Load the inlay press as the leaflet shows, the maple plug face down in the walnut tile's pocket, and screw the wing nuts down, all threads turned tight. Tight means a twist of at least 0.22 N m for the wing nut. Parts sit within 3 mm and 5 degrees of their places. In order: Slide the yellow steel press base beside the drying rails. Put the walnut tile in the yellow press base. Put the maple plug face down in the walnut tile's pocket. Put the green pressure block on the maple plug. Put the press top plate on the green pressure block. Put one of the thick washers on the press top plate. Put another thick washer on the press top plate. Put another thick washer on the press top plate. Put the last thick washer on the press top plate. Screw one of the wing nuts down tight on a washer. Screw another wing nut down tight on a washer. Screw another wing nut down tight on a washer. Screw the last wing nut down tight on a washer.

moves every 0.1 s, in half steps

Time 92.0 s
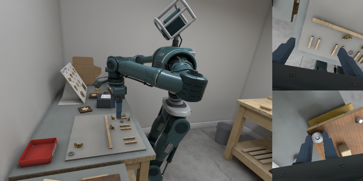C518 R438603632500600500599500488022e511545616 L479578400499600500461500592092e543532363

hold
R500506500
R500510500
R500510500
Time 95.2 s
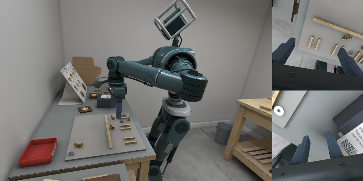C518 R472605497500600501406500533034e486556574 L479578399500600500461500592092e543532363

R533516376500426498500
R533516378500426500500
R533516380498426500500
R531518384498430500500
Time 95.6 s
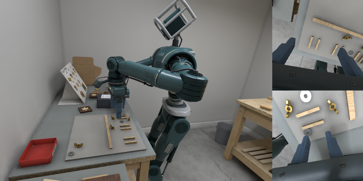C518 R479609470500600501403500477034e483555548 L479578399500600500461500592092e543532363

R529522394498434500500
R523532416498444500500
R515538442498456500500
R506526472498474500500
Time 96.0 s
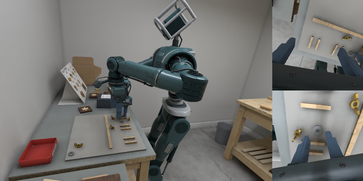C518 R484616454500600501418500442034e487555530 L479578399500600500461500592092e543532363

R502508492
hold
hold
hold
hold
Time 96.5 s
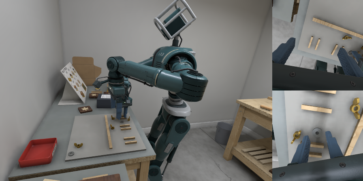C518 R484616454500600500419500441034e487555529 L479578399499600500461500592092e543532363

R500516502500482498500
R500530504500466498500
R500530502500474500500
R500524502500490500500
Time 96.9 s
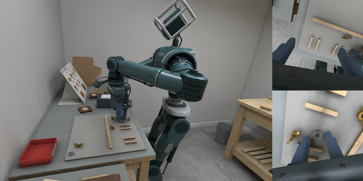C518 R484621454500600500430500429034e488557529 L479578399500600500461500592092e543532363

R500516500
R500508500500500500480
hold
hold
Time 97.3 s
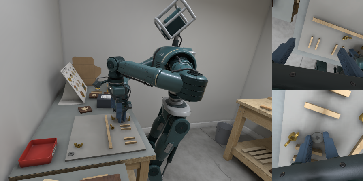C518 R484623454500600500430500428024e488557529 L479578399499600500461500592092e543532363

hold
R500500500
R500486500
R500470500e496494502
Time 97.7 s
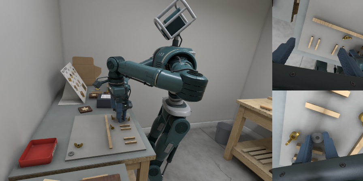C518 R484621454501600500430500428023e488557529 L479578399500600500461500592092e543532363

R500456500
R500452502
R498468500
hold
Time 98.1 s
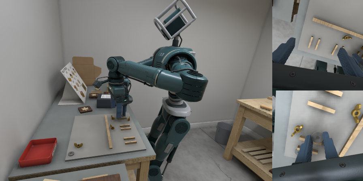C518 R484613454501600500430500428023e487554529 L479578399499600500461500592092e543532363

hold
R500500500
R498498506
R484492530
R467482560500502500500
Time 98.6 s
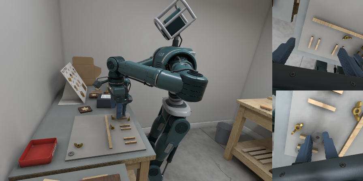C518 R482613457500600500430500428023e486553532 L479578399499600500461500592092e543532363

R453476586
R447472601
R443470607
R443468609502502500500
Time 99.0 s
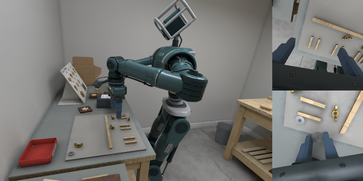C518 R471606478500600500430500429023e481550553 L479578399499600500461500592092e543532363

R443468609
R443468609
R443470611
R445472611502502500500
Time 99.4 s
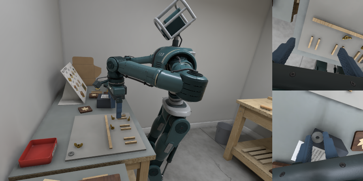C518 R459599502500600500429500429023e482544574 L479578399499600500461500592092e543532363

R449476613
R453480616
R459484620
R465488622500502500500
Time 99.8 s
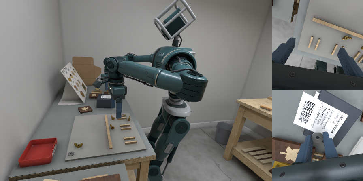C518 R449595527500600500429500430023e488540591 L479578399499600500461500592092e543532363

R473494622
R477498624502502500500
R479500626
R481500626
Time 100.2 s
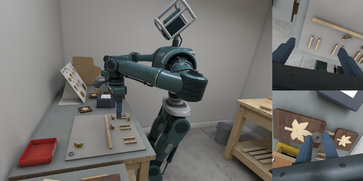C518 R444594554500600500428500431023e499538606 L479578399499600500461500592092e543532363

R481500624
R481500624502502502500
R481504618
R483510610
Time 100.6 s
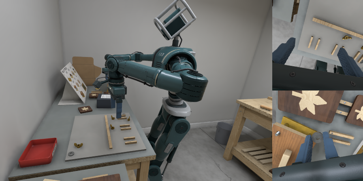C518 R440594581499600501427499431023e508537615 L479578399499600500461500592092e543532363

R487522586500502500500
R493530560
R496520530
R498506510
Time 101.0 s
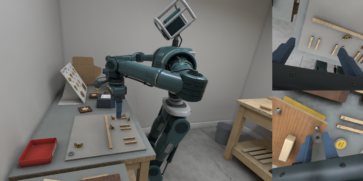C518 R438599595499600500427499432023e511538617 L479578400499600500461500592092e543532363

hold
hold
hold
hold
R508506490
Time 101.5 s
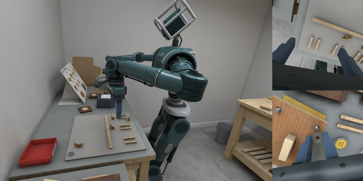C518 R438599595498600501427499432023e511538617 L479578399500600500461500592092e543532363

R512512484498500498500
R510514488
R502512496
R500512500
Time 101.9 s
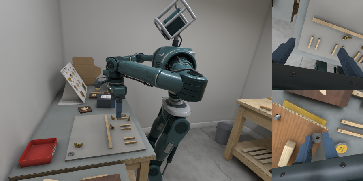C518 R440602593499600500427499432023e511539617 L479578399499600500461500592092e543532363

R500510500
R500506500
R500504500
hold
hold
